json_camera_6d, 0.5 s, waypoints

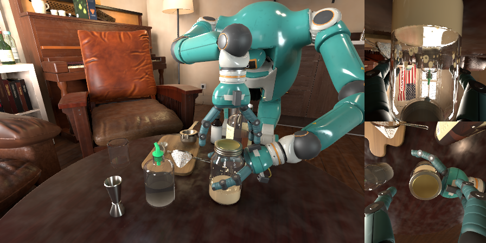R 120 45 498, 2 94 34, 100 -5 8, 122, tips 0 -69 146, 12 68 147, -12 72 145. L 93 136 533, -92 32 20, -8 35 -93, 113, tips 0 65 145, 12 -64 147, -12 -67 147. Camera 402, -1 -94 -35
{"right": {"position": [0.120, 0.045, 0.498], "rotation": [-0.097, -0.334, 0.938, 0.995, -0.054, 0.083], "gripper": 0.122, "thumb": [0.000, -0.069, 0.146], "index": [0.012, 0.068, 0.147], "middle": [-0.012, 0.072, 0.145]}, "left": {"position": [0.093, 0.136, 0.533], "rotation": [0.374, 0.878, 0.298, -0.081, 0.351, -0.933], "gripper": 0.113, "thumb": [0.000, 0.065, 0.145], "index": [0.012, -0.064, 0.147], "middle": [-0.012, -0.067, 0.147]}}

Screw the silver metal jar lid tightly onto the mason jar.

{"right": {"position": [0.082, 0.035, 0.517], "rotation": [-0.316, 0.133, 0.939, 0.916, -0.216, 0.339], "gripper": 0.120, "thumb": [0.000, -0.070, 0.146], "index": [0.012, 0.067, 0.147], "middle": [-0.012, 0.068, 0.147]}, "left": {"position": [0.093, 0.137, 0.533], "rotation": [0.377, 0.877, 0.298, -0.080, 0.351, -0.933], "gripper": 0.113, "thumb": [0.000, 0.065, 0.145], "index": [0.012, -0.064, 0.147], "middle": [-0.012, -0.067, 0.147]}}
